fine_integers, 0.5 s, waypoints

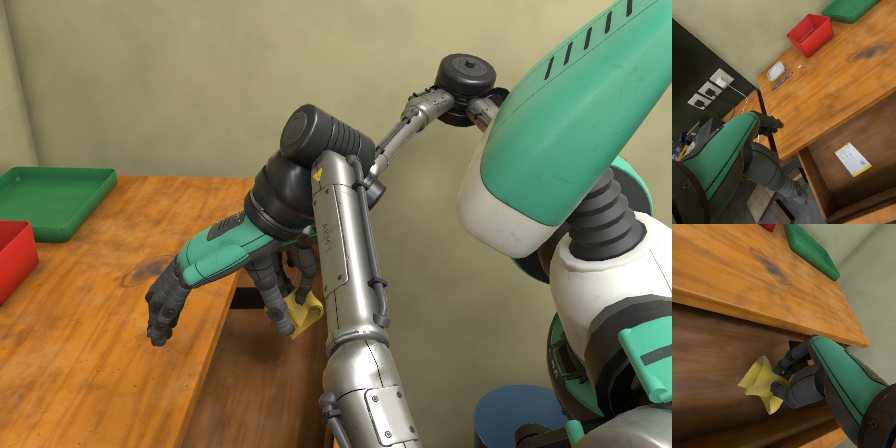R 522 -226 123, -1 1 -100, 87 -50 -1, 8, tips 18 30 125, 24 53 126, 6 53 125, -10 43 56, -22 42 51. L 547 84 286, 0 0 -100, -100 0 0, 96, tips 15 12 123, 21 -106 124, 4 -106 125, -13 -107 122, -28 -104 102. Camera 405 631 684, 5 -89 -46, -100 -6 0
52193,-22635,12288,-27063,-15695,65,795,1824,3019,12467,2411,5316,12580,552,5310,12452,-1003,4302,5595,-2180,4170,5103,54750,8399,28650,-22209,22180,32,9600,1512,1202,12308,2106,-10571,12422,399,-10625,12528,-1252,-10686,12156,-2813,-10443,10218

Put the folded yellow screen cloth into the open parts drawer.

53271,-22662,4793,-26458,-16767,-44,0,1560,4382,12068,2220,4561,12297,570,4930,12259,-1019,4329,5575,-2143,4169,5103,54753,8395,28613,-22208,22179,40,9600,1512,1202,12308,2106,-10571,12422,399,-10625,12528,-1252,-10686,12156,-2813,-10443,10218
